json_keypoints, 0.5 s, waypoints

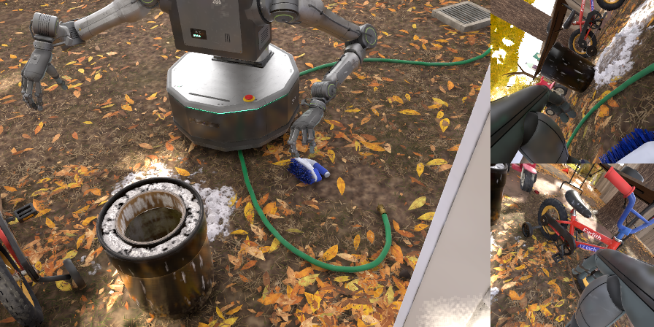R 566 -452 397, 0 0 -100, 100 0 0, 114, tips 18 -13 147, 25 124 148, 5 125 149, -15 125 145, -33 123 122. L 298 426 155, 50 24 -84, -82 45 -36, 75, tips 18 -9 148, 28 -102 149, 7 -103 149, -12 -48 79, -25 -46 71. Camera 1436 763 1205, -65 -34 -68, -40 91 -7
{"right": {"points": [566.7, -451.5, 517.3, 499.4, -451.5, 397.5, 633.6, -451.5, 397.2], "thumb": [17.7, -12.6, 147.0], "index": [25.1, 124.1, 148.4], "middle": [4.7, 124.6, 149.1], "ring": [-14.9, 125.1, 144.7], "little": [-33.4, 122.9, 122.4]}, "left": {"points": [238.6, 397.7, 255.1, 259.3, 447.2, 137.7, 337.2, 404.7, 172.1], "thumb": [18.1, -9.3, 148.0], "index": [27.8, -101.7, 149.3], "middle": [7.5, -102.7, 148.9], "ring": [-11.8, -47.7, 78.9], "little": [-25.4, -46.5, 71.1]}}

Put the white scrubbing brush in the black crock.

{"right": {"points": [566.8, -451.1, 517.3, 499.6, -451.2, 397.4, 633.8, -451.2, 397.2]}, "left": {"points": [172.6, 354.0, 230.7, 190.6, 417.3, 119.4, 269.4, 368.4, 146.2], "thumb": [18.2, -8.2, 147.9], "index": [27.8, -102.0, 149.3], "middle": [7.5, -103.0, 149.0], "ring": [-11.9, -47.7, 78.9], "little": [-24.7, -46.5, 71.0]}}
